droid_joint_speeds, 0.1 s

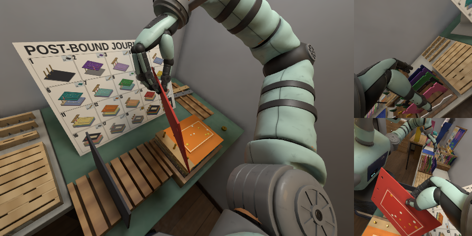R joints 130 91 -78 108 -63 110 131, 376 -204 283, -47 -5 -88, 20 97 -16, 0, tips 14 36 104, 15 46 105, 5 44 104. L joints 91 105 -31 134 131 -105 92, 431 270 233, 0 0 -100, -100 0 0, 81, tips 13 10 103, 18 -89 104, 3 -90 105. Torso joints 112. Base. Head -44 32. Camera 222 -63 413, 41 -59 -69, -66 -72 22

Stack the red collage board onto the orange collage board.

[0.03, 0.03, -0.16, -0.17, -0.40, 0.53, 0.17, 1.00, 0.000, 0.000, 0.000, 0.000, 0.000, 0.000, 0.000, 0.000, 0.000, 0.00, 0.00, 0.00, 0.00, 0.00, 0.00, 0.00, 0.00, 0.000, 0.000, 0.000, 0.000, 0.000, 0.000, 0.000, 0.000, 0.000, 0.000, 0.000, 0.000, 0.00, 0.00, 0.00]
